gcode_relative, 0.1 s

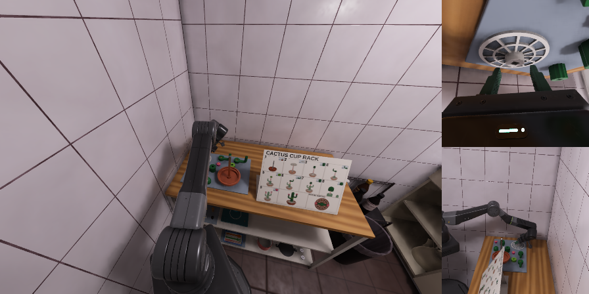R 660 -274 807, -1 70 -72, -100 -1 0, 54. Camera -91 -41 1542, 68 -34 -65, -45 -89 0

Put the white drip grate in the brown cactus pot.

G91 G1 X-0.5 Y-0.1 Z-3.7
